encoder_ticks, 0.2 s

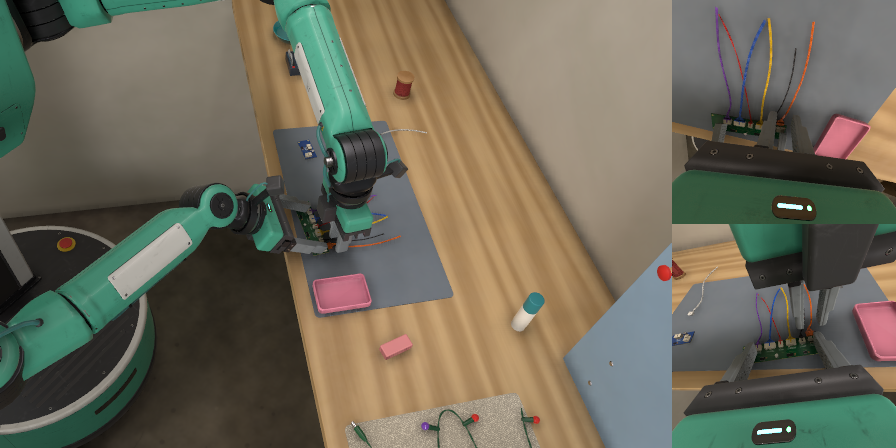R joints 73 -2 -90 83 -149 44 53, 613 292 16, 52 66 -53, 78 -62 0, 85. L joints 105 41 -118 83 -75 74 89, 671 294 24, -2 -1 -100, 79 -62 -1, 22. Torso joints 503. Camera 921 -278 870, -25 56 -79, 84 53 10
2881,2020,1021,2987,351,2548,2650,85,3244,2511,702,2992,1197,2888,3062,22,503

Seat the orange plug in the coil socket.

2880,2017,1015,2978,362,2548,2644,85,3243,2510,702,2990,1197,2889,3060,22,502
